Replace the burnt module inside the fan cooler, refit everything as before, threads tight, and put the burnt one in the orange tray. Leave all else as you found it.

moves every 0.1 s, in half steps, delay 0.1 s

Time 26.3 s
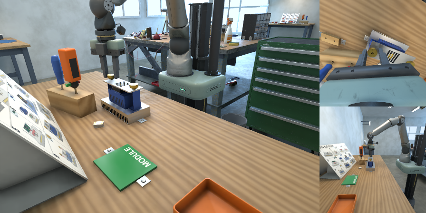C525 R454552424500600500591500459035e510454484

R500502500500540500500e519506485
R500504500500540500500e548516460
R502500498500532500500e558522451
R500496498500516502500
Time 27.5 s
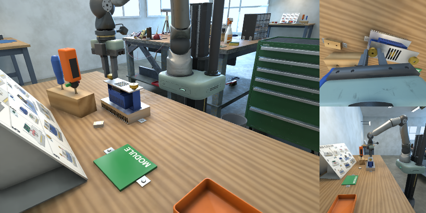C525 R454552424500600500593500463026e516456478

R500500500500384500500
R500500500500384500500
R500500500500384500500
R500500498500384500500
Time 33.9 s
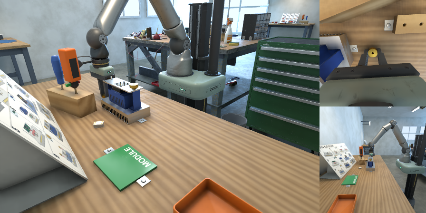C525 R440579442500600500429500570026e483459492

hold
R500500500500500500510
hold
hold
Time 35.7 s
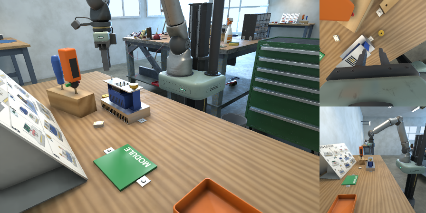C525 R450545431500600500497500600036e500450498

R546490446500608500500
R548490446500610500500
R549488444500610500500
R549490444500608500500
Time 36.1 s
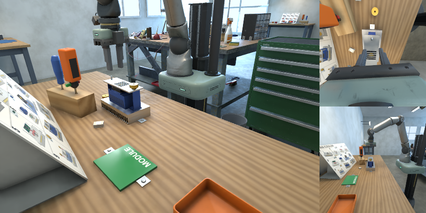C525 R462542417500600500579500562036e506452489

R547492444498608500500
R547490444498608500500
R546490448500602500500
R534498461500576500500
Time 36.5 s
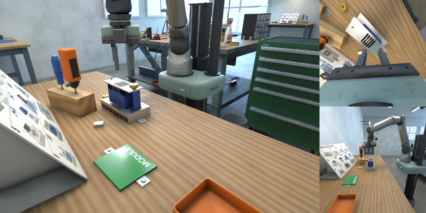C525 R471540406500600500600500494036e510454484

R519504477500548500500e529510473
R513508485500534498500e558516463
R517508483500530500500e580526452
R513520485500526502500e574530453
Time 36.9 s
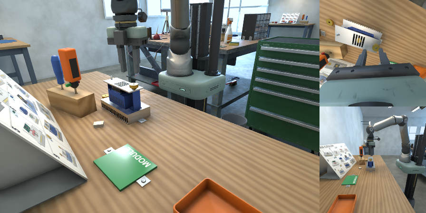C525 R476541400501600500591500458036e518457476

R507542488498522502500e554532458
R502552494500514500500e538530464
R502548498e527526471
R500532502e515516483
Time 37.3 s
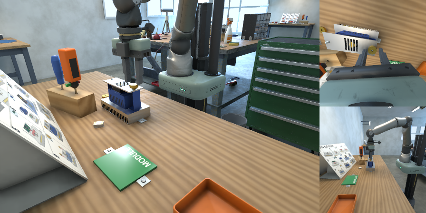C525 R478550398500600500584500446036e531464467

Re506506494
hold
hold
R500500500500500500464
hold
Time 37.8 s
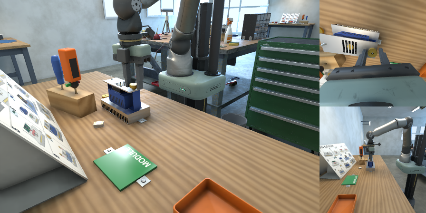C525 R478553398500600500584500446036e533466464

hold
hold
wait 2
R502500498500450500500
R502500498500400500500
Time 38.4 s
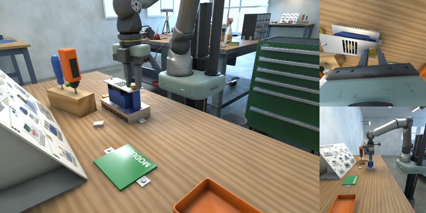C525 R478553398500600500584500446026e533466464

R500500498498384500500
R502500498500382498500
R502500498500382498500
R502500498500382498500
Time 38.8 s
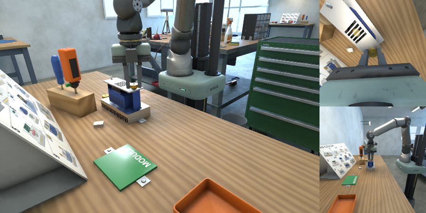C525 R478553398500600500597500524025e527463468

R502500498500382498500
R502500498500384498500
R504500498500384498500
R504500498500382498500
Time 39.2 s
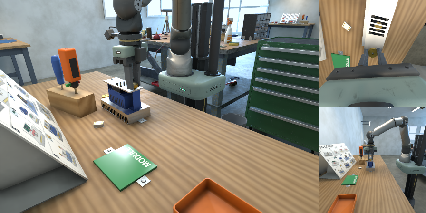C525 R477553398499600500542500591025e520460471

R504500498500382498500
R504500498500382498500e480496507
R504500500500382498500
R504500500500382500500
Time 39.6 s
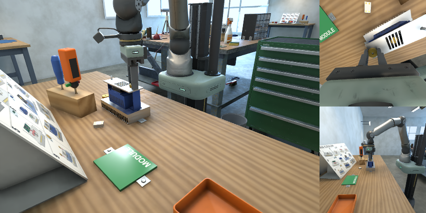C525 R477553398500600500455500589025e515459473

R504498500500382500500
R504498500502382500500
R504498500502382500500
R502498500500384500500
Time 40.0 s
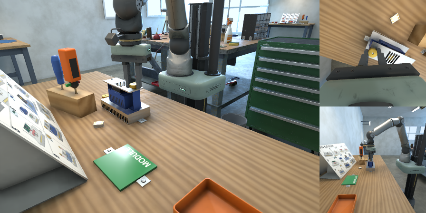C525 R478552398500600500402500520025e509458475

R502498500500384500500
R502498500500382500500
R502498500500382500500
R502498500500384500500
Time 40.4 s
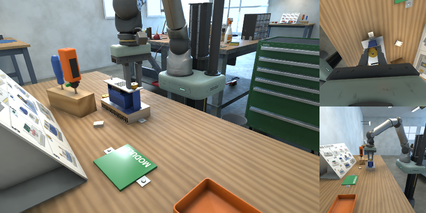C525 R478552398500600500423500436025e504458477

R502498500500384500500
R500498500500384500500e484502505
R500498500500384500500
R500498500500384500500
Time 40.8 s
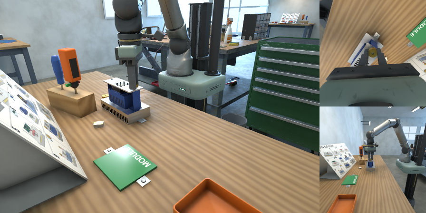C525 R478552398500600500502500400025e499459479

R500498498500384500500
R500498498500388500500
R500498498500414500500
R500498498500440500500
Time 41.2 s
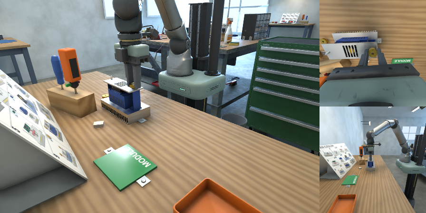C525 R478552398500600500578500438025e493460481

R500498498500454500500
R502498498500456500500e476508507
R502500498500458500500e445520514
R502498498500472500500e447520512
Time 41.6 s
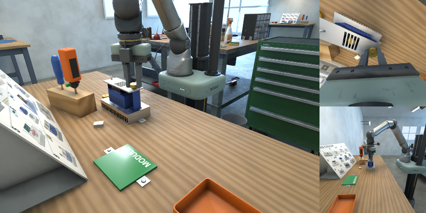C525 R478552398500600500597500474025e489461482

hold
hold
R500500500500500500500
hold
hold
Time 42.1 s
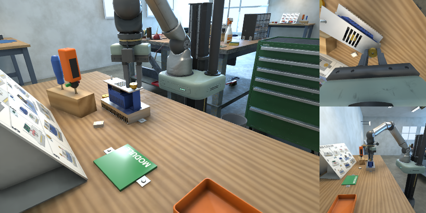C525 R478552398500600500599500487025e482464483

hold
R500500500500510500510
R502500498500550500500
R502498498500594500500
R500498498500612500500
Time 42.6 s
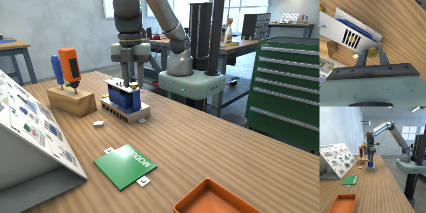C525 R478552398500600500596500471035e484463483

R498500500500616500500
R500500500500618500500
R500500500500616500500
R500500500500616500500
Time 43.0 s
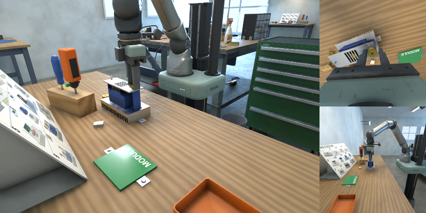C525 R478552398500600500538500407035e490461481

R500500500500616500500
R500500500500616500500
R500500500500616500500
R500500500502616500500
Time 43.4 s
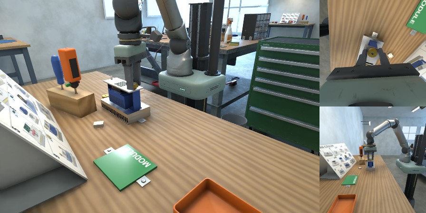C525 R478552398500600500452500413035e496459480

R500500500502616500500
R500500500500616500500
R500500502500616500500
R500500500500616500500
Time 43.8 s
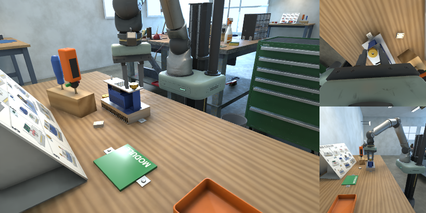C525 R478552398500600500401500483035e502459478

R500500500500616500500
R500500500500616500500
R500500500500616500500
R500500500500616500500
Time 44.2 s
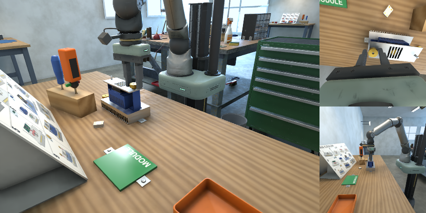C525 R478552398500600500425500566035e507458476

R500500500500616500500
R500500500500616500500
R500500500500616500500
R500500500500616500500
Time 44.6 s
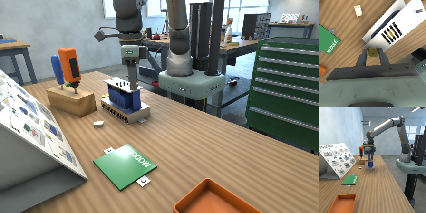C525 R478552398500600500505500600035e512459474

R500500500500616500500
R502500500500616500500
R500500500500616500500
R500500500500616500500
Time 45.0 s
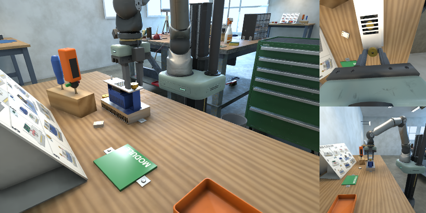C525 R478552398500600500581500558035e517460472

R500500500500610500500
R500502500500584500500
R500502500500558500500
R500500500500546500500
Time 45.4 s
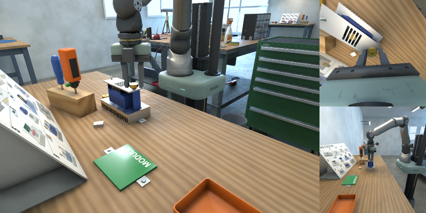C525 R478552398500600500599500483035e522461470

R500498500500544500500e518506493
R500500500500544500500e539516482
R500502500500528500500e539516480
hold
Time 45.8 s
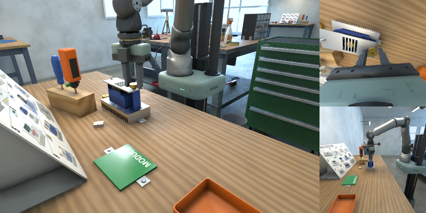C525 R478552398500600500586500449035e527463467

R498500502500502500500
hold
R500500500500496502465
R500500500500458502500
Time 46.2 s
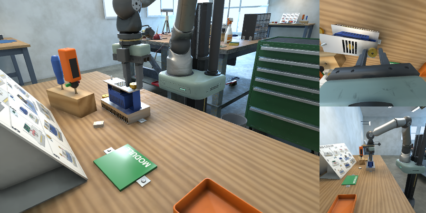C525 R478552398500600500584500446035e530464466

R500500500500412500500
R502498498500388500500
R502498498500384500500
R502498498500384500500
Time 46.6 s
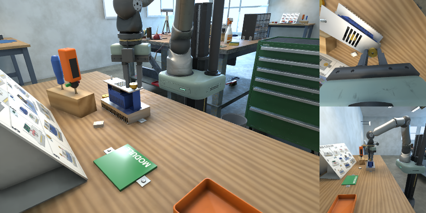C525 R478552398500600500600500499027e526462468

R502498498502384500500
R502498498502384500500
R502498498500382498500
R502498498500384498500
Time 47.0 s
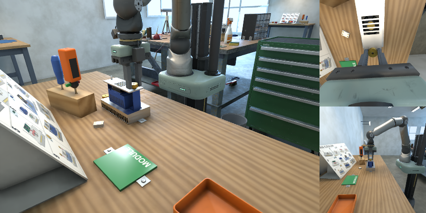C525 R478552398499600500564500577027e520460471

R502498498500384498500
R502498498500384498500
R502498498500384500500
R502498498500384500500
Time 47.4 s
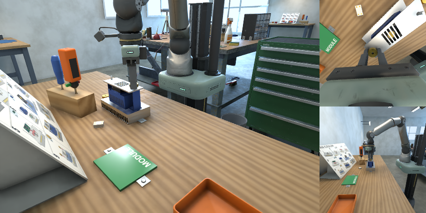C525 R478552398500600500480500598027e514459474

R502498498502382500500
R502498498502382500500
R502498498500384500500
R502498498500384500500e484500507
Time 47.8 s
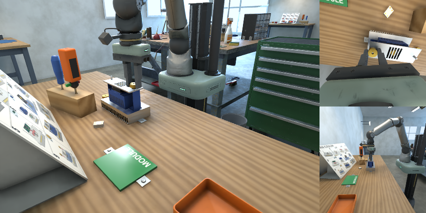C525 R478552398500600500406500535027e507458476

R502498498500384500500
R502498498500384500500
R502498498500384500500
R502498498500384500500
